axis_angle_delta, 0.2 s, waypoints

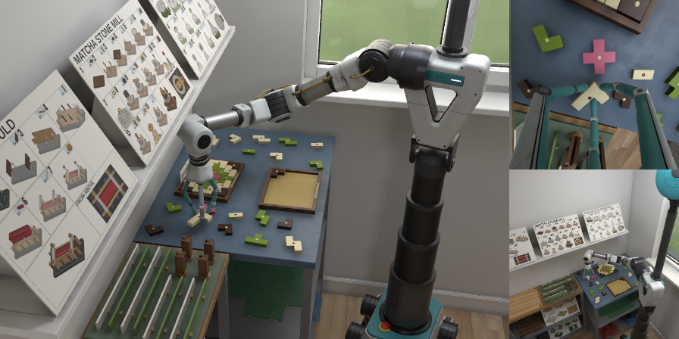R 393 -635 929, 0 0 -100, -8 100 0, 27, tips 0 -20 199, 17 10 199, -18 10 199. Base. Camera 1787 285 2198, -74 -39 -55, -46 89 0

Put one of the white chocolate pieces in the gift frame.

position: -7.0 2.9 0.3; rotation: 0.01 0.01 -1.00 10.5; gripper: 1.2; thumb: 0.0 0.3 -0.1; index: -0.4 -0.2 -0.1; middle: 0.4 -0.2 -0.1
base: 0.0 0.0 0.0
